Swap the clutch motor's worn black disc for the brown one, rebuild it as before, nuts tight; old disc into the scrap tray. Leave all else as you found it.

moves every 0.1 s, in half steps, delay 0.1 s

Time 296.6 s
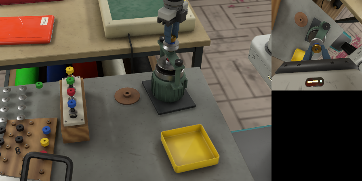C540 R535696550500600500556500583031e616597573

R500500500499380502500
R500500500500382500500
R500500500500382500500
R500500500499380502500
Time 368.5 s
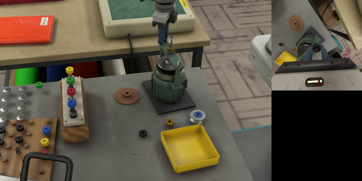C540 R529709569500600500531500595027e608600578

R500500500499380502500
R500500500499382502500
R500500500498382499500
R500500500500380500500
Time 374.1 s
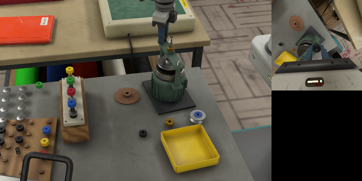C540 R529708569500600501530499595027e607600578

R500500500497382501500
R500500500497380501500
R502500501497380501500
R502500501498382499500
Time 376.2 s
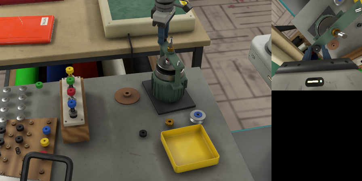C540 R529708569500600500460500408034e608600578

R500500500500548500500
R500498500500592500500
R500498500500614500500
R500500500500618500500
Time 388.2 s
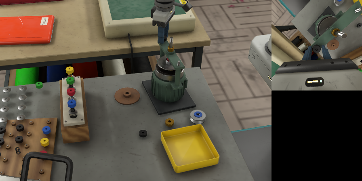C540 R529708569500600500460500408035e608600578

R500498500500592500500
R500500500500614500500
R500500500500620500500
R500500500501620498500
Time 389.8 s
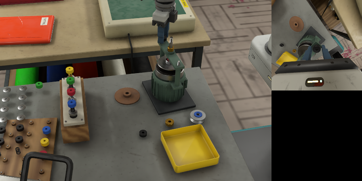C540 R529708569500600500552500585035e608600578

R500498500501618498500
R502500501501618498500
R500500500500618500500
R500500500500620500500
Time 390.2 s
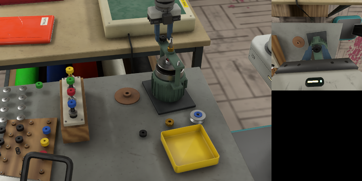C540 R529708569500600500599500515035e608600578

R500498500500620500500
R500500500500618500500
R500500500500610500466
R500500500500570500500
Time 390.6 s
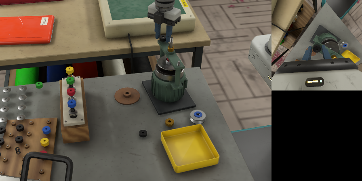C540 R529708569500600500575500434035e608600578

R500500500500526500500
hold
hold
R502500501500500500500
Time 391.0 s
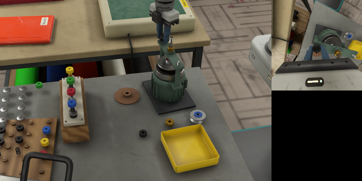C540 R529708569500600500560500420027e608600578

R502500501500492500500
R502500501500452500500
R502498501500408500500
R502498501500386500500
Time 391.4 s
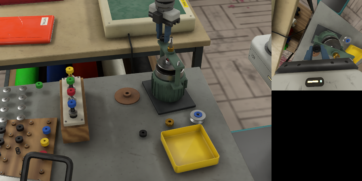C540 R529708569500600500577500436027e608600578

R500498500500380500500
R500498500500380500500
R500498500500382500500
R500498500499382502500
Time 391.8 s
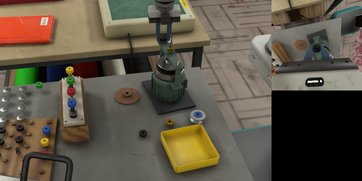C540 R529708569500600500598500517027e608600578

R500498500499380502500
R500498500499380502500
R500498500499382502500
R500498500499382502500
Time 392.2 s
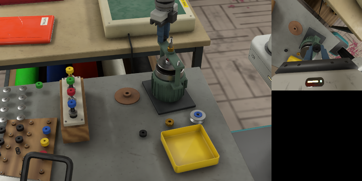C540 R529708569501600500550500587027e608600578

R500498500499380502500
R500498500499380502500
R500498500497382501500
R500498500497382501500
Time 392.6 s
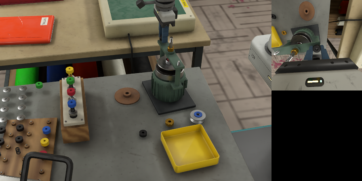C540 R529708569500600501466500594027e608600578

R500500500497380501500
R500500500499380502500
R500498500500382500500
R500498500500382500500
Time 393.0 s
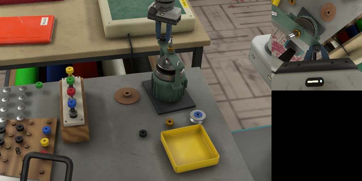C540 R529708569500600500406500534027e608600578

R500498500500380500500
R500498500500380500500
R500498500499380502500
R500496500500382500500
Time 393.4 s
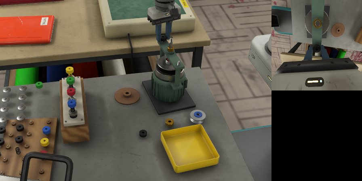C540 R529708569500600500413500450027e608600578

R502494501500390500500
R500496500500430500500
R500498500500472500500
hold
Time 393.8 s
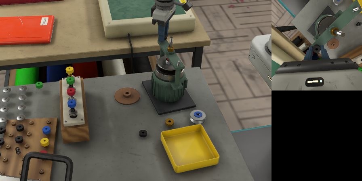C540 R529707569500600500460500408027e609600578

hold
R502486501
R498472499500502500500
R485472499500506500500
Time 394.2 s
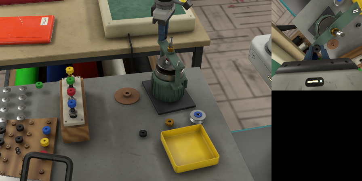C540 R529705569500600500461500408027e609600578

R464486500500510500500
R434512502500520500500
R407536502500528500500
R392558501500532500500
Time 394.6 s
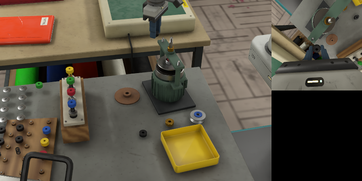C540 R519704569500600500451500413027e604602578

R389568501500534500500
R395578502499534502500
R401586501499534502500
R410596501499534502500
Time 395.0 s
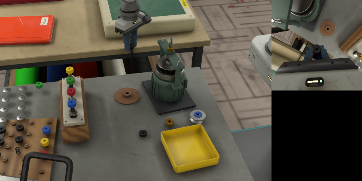C540 R496719569501600500431501428027e583619577

R420606502501534503500
R438614502501532503500
R457618500501528503500
R476606499499518502500
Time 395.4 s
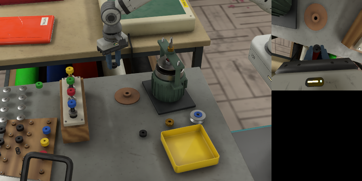C540 R481742569501600500416500446027e566641576

R489586499500508500500
R497554501
R500532500
hold
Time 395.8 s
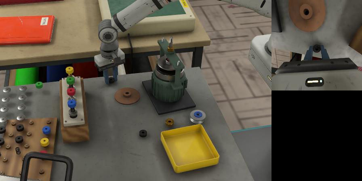C540 R479758569501600500413501451027e560654576

hold
R503500499500500500510
R503498499500500500513
hold
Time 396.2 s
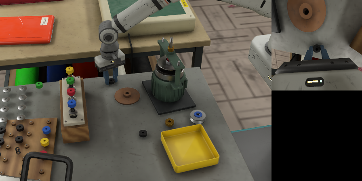C540 R479759569500600500413500451027e560654576

R500498500
hold
R500498500
R500488500
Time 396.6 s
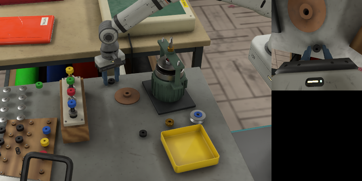C540 R479759569500600500413500451040e560654576

R502474501
R505446503
R512418504500502500507
R526398507499504502500
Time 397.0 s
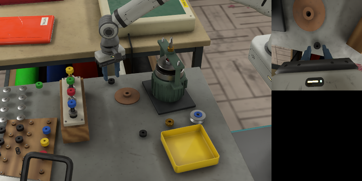C540 R480751570500600500413500451040e561650576

R543392509500506500500
R556394509500508500500
R567402505500508500500
R576408501501508498500
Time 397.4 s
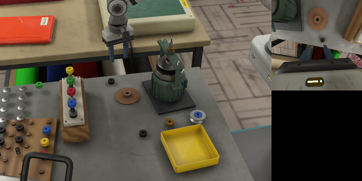C540 R489729571499600500410499456047e571632577

R581410495501508498500
R583414487501508498500
R587418479498508499500
R587424471498508499500
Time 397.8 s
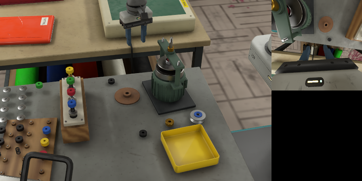C540 R506710569499600500408500461047e588613578

R587428462501508498500
R586432450501508498500
R582438441501508498500
R571452440499508497500
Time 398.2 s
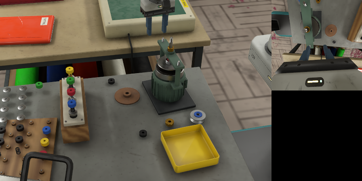C540 R525695561499600500406499467047e607601576

R553470444499506497500
R531492462
R515506479
R506508492
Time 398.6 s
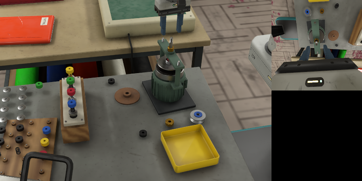C540 R534690551500600500405500470047e618596574

hold
hold
hold
R498512499
R498526499500502500500
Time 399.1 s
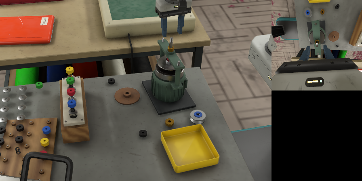C540 R535691550500600500405500470047e618596574

R498546499
R500562500
R502570501
R502568501
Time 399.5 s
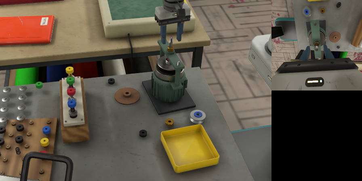C540 R535700550500600500404500471047e614598573

R500552500
R500532500
R500514500
hold
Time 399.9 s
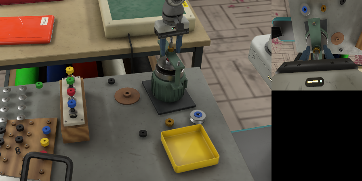C540 R535711550501600500404501471047e609600571

hold
R500498500500500500460
R500498500500500500460
R500498500500500500460
R500500500500500500460
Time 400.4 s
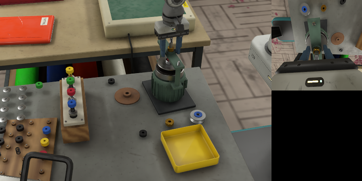C540 R535711550500600500404500471043e609600571

R500500500500500500466
hold
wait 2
R500492500
R500484500
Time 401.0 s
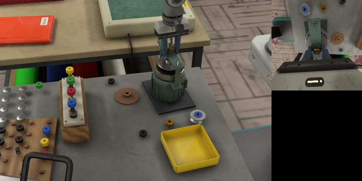C540 R535711550501600500404500471034e609600571

R500466500
R500450500
R502438501
R502434501
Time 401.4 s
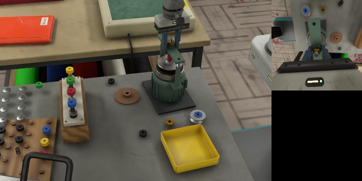C540 R535704550500600500404500471034e612599572

R500430500
R500434500
R496444494500498500500
R491460482500496500500
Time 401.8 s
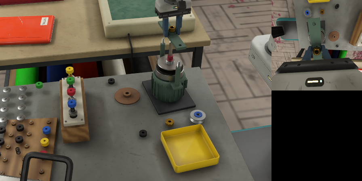C540 R535690550500600500404500471034e617596573

R485480468500494500500
R479498458500492500500
R472516445500490500500
R469530437500488500500
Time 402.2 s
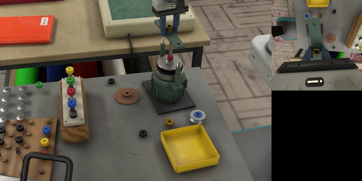C540 R531687543500600500406500466034e616597571

R469540434499488502500
R468546436499488502500
R469548437500486500500
R471550438500486500500
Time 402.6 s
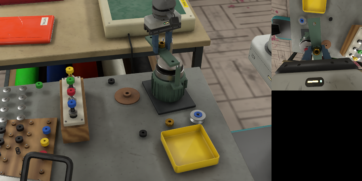C540 R524696529500600500410500457034e606603564

R470552440499488502500
R472552441497488501500
R471552442498486499500
R471554442500486500500
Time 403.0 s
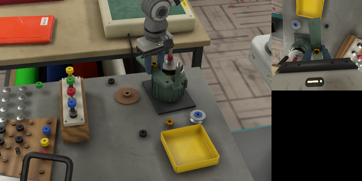C540 R518707516500600500414500449034e596612556

R473556443499486502500
R473556443499488502500
R473556443499488502500
R472558445500486500500
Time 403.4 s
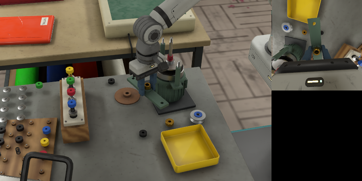C540 R512719504500600500420500440034e588623547

R474558446500486500500
R476558447499488502500
R476560447499488502500
R476562450500488500500
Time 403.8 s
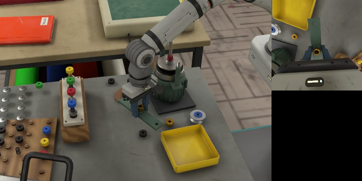C540 R506732492500600500426500433034e581637539

R475564451500488500500
R478566455499490502500
R483564462499494502500
R485562472498496499500
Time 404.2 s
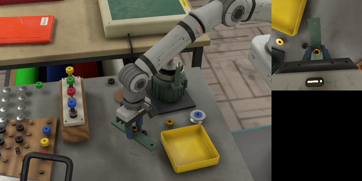C540 R502747482500600500432500427034e575655531

R490552484
R497542496
R502526501
R500516500
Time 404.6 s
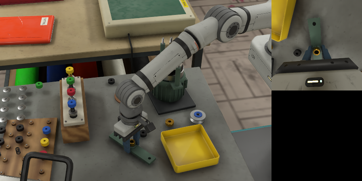C540 R500758479501600500432500426034e573667528

R500506500
hold
hold
R500500500500500500510
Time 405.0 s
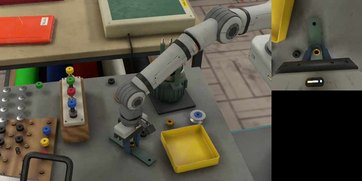C540 R500759479500600500432500426034e572668528

R500500500500500500513
R500498500
hold
hold
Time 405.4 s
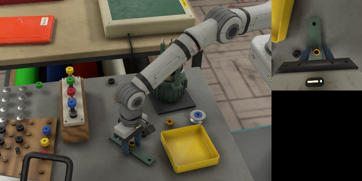C540 R500759479500600500432500426047e572669528

R500498500
R500486500
R501468503
R504436506501502503500
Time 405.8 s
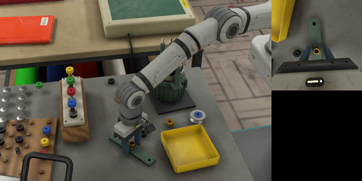C540 R500757479501600500432500426047e572668528

R507408513501508503500
R517392533504526505500
R528392559509546505500
R537398577514566507500
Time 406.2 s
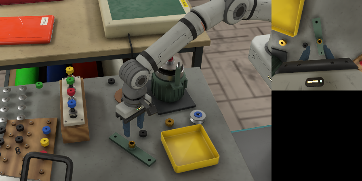C540 R502738484498600502423500436047e576653531

R542406585517580506500
R546414591520588506500
R549418597521590502500
R550422600523590498500
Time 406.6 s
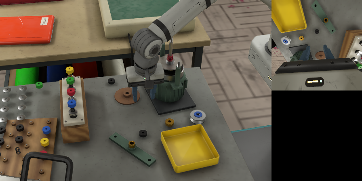C540 R511718502498599515401500489047e585630539

R552426601523590494500
R551428603521590490500
R553430603519590489500
R554432604516588486500
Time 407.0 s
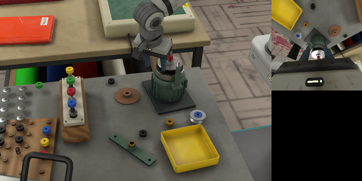C540 R522702524516595526415500552047e591619549

R555438603515586483500
R550448595512578481500
R543462583508566484500
R530482556505544489500
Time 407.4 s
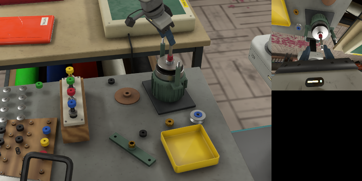C540 R533690545539590518458500591047e594612562

R517500529503522495500
R506506510502508496500
hold
hold
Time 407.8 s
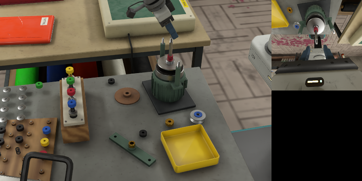C540 R536690551545588513473500596047e595609567

hold
R500512500
R500526500
R498546499
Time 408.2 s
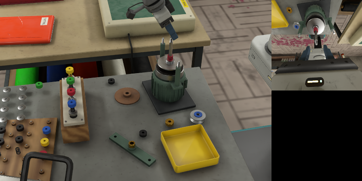C540 R536692551545588513473500596047e595610567

R498560499
R500572500
R500574500
R500572500
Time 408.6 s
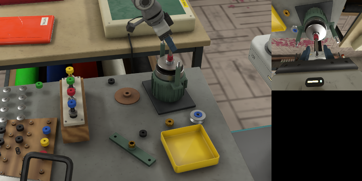C540 R536705550545588513473500596047e591613566

R500566500
R500550500
R500530500
R500512500
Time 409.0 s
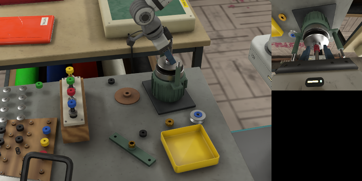C540 R536717550546588513473500596047e586617565

R500504500
hold
R502498501500500500460
R502498501500500500460
R500500500500500500460
